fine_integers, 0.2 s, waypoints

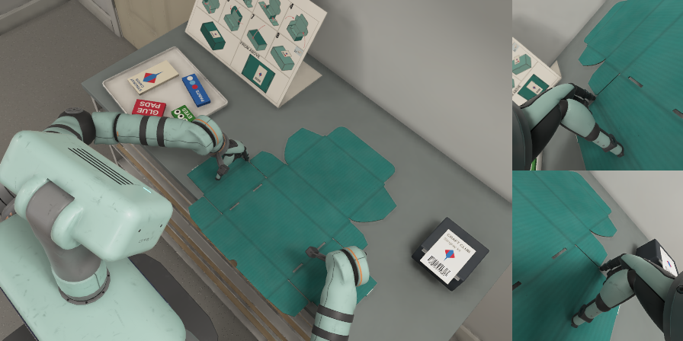R 502 -191 16, -14 5 -99, 99 0 -14, 62, tips 13 -11 103, 13 91 103, 5 37 63. L 503 196 17, -14 -5 -99, -99 1 14, 62, tips 13 11 103, 13 -91 103, 5 -37 62. Base. Camera 36 -314 1110, 39 36 -85, 72 -69 4
50216,-19106,1627,-21328,-21174,928,6216,1283,-1060,10322,1254,9147,10282,491,3685,6263,50259,19635,1670,21178,-21310,-900,6165,1278,1057,10323,1282,-9076,10314,479,-3660,6221,0,0,0

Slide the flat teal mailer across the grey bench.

49645,-19108,1920,-21346,-21182,903,6040,1258,-1031,10331,1311,8804,10428,489,3684,6252,49713,19642,1962,21190,-21321,-873,6006,1273,1036,10330,1282,-8755,10440,478,-3659,6210,-3467,1,0
